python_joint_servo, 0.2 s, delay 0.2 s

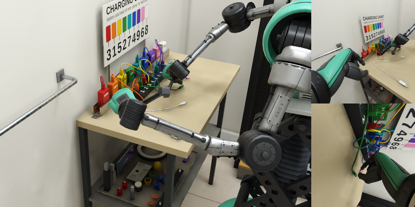R joints 73 17 -108 78 30 -106 73, 489 -190 32, -22 -73 -64, 95 -30 2, 4, tips 15 33 124, 16 60 125, 6 44 74, -10 40 66, -22 39 60. L joints 7 29 22 96 90 -82 -36, 456 304 163, 7 -62 -78, -79 45 -42, 8, tips 15 -31 125, 15 -64 125, 6 -44 74, -10 -40 66, -21 -39 60. Torso joints 309. Base. Camera 23 1179 744, 33 -80 -50, -92 -40 4
right.servo_j([1.276, 0.305, -1.884, 1.370, 0.532, -1.855, 1.272])
right.gripper.move(0.004)
right.move_thumb(0.015, 0.033, 0.124)
right.move_index(0.016, 0.060, 0.125)
right.move_middle(0.006, 0.044, 0.074)
right.move_ring(-0.010, 0.040, 0.066)
right.move_little(-0.022, 0.039, 0.060)
left.servo_j([0.117, 0.509, 0.392, 1.676, 1.578, -1.428, -0.629])
left.gripper.move(0.008)
left.move_thumb(0.015, -0.031, 0.125)
left.move_index(0.015, -0.064, 0.125)
left.move_middle(0.006, -0.044, 0.074)
left.move_ring(-0.010, -0.040, 0.066)
left.move_little(-0.021, -0.039, 0.060)
torso.move(0.309)
base.move(0.000, 0.000, 0.000)

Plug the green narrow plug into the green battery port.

right.servo_j([1.253, 0.291, -1.907, 1.360, 0.489, -1.861, 1.322])
right.move_thumb(0.014, 0.033, 0.124)
right.move_index(0.015, 0.060, 0.125)
right.move_little(-0.021, 0.039, 0.059)
left.servo_j([0.118, 0.509, 0.391, 1.675, 1.577, -1.428, -0.628])
left.move_index(0.015, -0.063, 0.126)
